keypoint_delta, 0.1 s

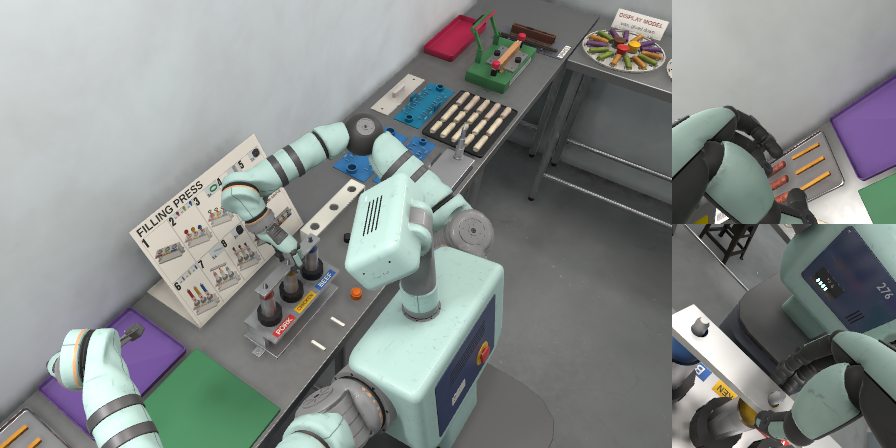R -108 970 754, 1 100 3, 82 1 -58, 24, tips 13 22 104, 20 58 105, 5 58 105. L -417 846 405, 0 100 0, 94 0 -35, 21, tips 14 -16 90, 14 -62 92, 5 -37 63. Base. Camera 1181, 0 75 67, 100 0 0

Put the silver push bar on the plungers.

R500500500497500502504500497t500499500i500501500m500501500 L500500500496500501504500498t500500501m500500500 B500500500
